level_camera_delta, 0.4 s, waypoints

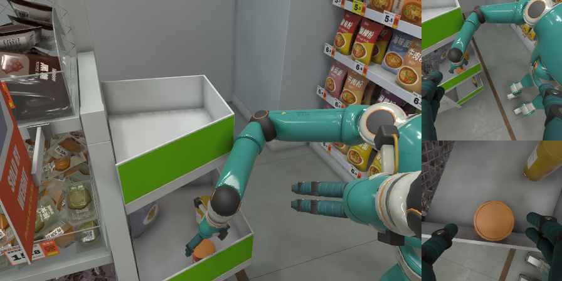R -26 811 669, -24 94 26, 74 0 67, 94, tips 0 -56 145, 12 55 147, -12 55 147. L 194 348 357, 5 68 73, 100 2 -9, 126, tips 0 75 145, 12 -74 147, -12 -74 147. Camera 963, 0 57 82, 100 1 0

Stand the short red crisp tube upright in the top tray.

R495529511498504498501t500500500i500500499m500500499 L500500500
